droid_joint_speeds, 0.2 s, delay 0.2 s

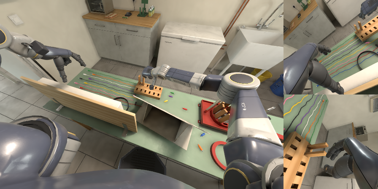R joints 12 83 -106 64 64 -24 -5, 657 48 942, 50 -8 -86, 34 93 11, 19, tips 15 30 124, 24 64 125, 6 64 125, -10 40 66, -22 39 60. L joints 89 84 -52 107 91 -92 6, 402 382 1171, 0 0 -100, -98 18 0, 96, tips 15 12 123, 23 -106 124, 6 -106 125, -10 -40 66, -21 -39 60. Torso joints 619. Base. Camera 106 14 1470, 58 9 -81, 15 -99 0

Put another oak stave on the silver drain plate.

[-0.46, -0.47, 0.80, -0.99, 1.04, -0.26, -2.10, 0.80, 0.000, 0.000, 0.000, 0.000, 0.000, 0.000, 0.000, 0.000, 0.000, 0.000, 0.000, 0.000, 0.000, 0.000, 0.000, 0.00, 0.00, 0.00, 0.00, 0.00, 0.00, 0.00, 0.00, 0.000, 0.000, 0.000, 0.000, 0.000, 0.000, 0.000, 0.000, 0.000, 0.000, 0.000, 0.000, 0.000, 0.000, 0.000, 0.000, 0.000, 0.000, 0.00]
